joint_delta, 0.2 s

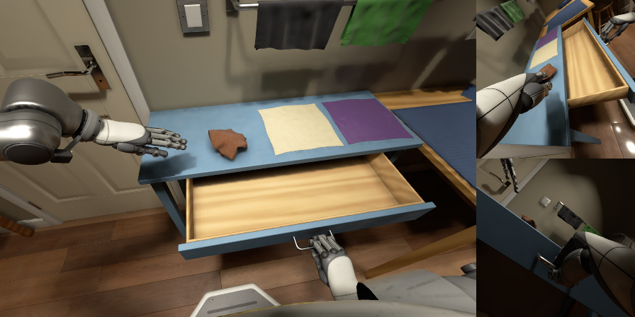R joints -8 64 -86 124 -94 -87 120, 262 -250 740, 77 -1 -64, 64 0 77, 0, tips 17 42 133, 19 58 134, 6 56 133, -11 58 132. L joints 81 81 -85 140 82 -40 11, 487 170 916, -1 3 -100, -37 93 3, 39, tips 30 -105 101, 29 -155 105, 5 -166 110, -19 -156 105. Torso joints 633. Base. Head -10 50. Camera 129 -14 1327, 63 -11 -77, -17 -99 0

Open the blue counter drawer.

R499500500501501500499501t500499499i499502500m500502500r500502500 L500500500500500500500499t500500500i500500500m500501501r500499500 B500500500 E499500
